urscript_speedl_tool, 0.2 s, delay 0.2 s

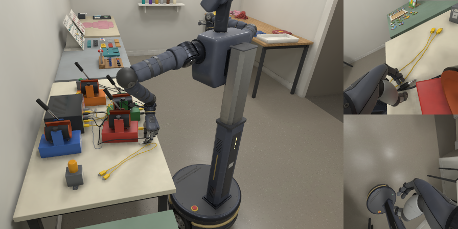R 291 579 1931, -32 74 -59, 68 62 40, 28, tips 15 25 124, 24 68 126, 6 68 125, -10 40 66, -22 39 60. L -113 880 1179, -20 98 -1, -39 -7 92, 27, tips 15 -25 125, 23 -68 126, 6 -68 126, -10 -40 66, -21 -39 60. Base. Camera 1711, 2 52 85, 100 -4 0

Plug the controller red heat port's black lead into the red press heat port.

speedl(in_tool([0.000, 0.000, 0.000, 0.00, 0.00, 0.00]), a=5) # right
rq_move(181) # right
set_thumb([0.000, 0.000, 0.000]) # right
set_index([0.000, 0.000, 0.000]) # right
set_middle([0.000, 0.000, 0.000]) # right
set_ring([0.000, 0.000, 0.000]) # right
set_little([0.000, 0.000, 0.000]) # right
speedl(in_tool([-0.002, -0.004, 0.027, 0.00, 0.00, 0.00]), a=5) # left
rq_move(209) # left
set_thumb([0.000, -0.033, 0.000]) # left
set_index([0.000, 0.028, 0.000]) # left
set_middle([0.000, 0.028, 0.000]) # left
set_ring([0.000, 0.000, 0.000]) # left
set_little([0.000, 0.000, 0.000]) # left
set_base([0.000, 0.000, 0.00])
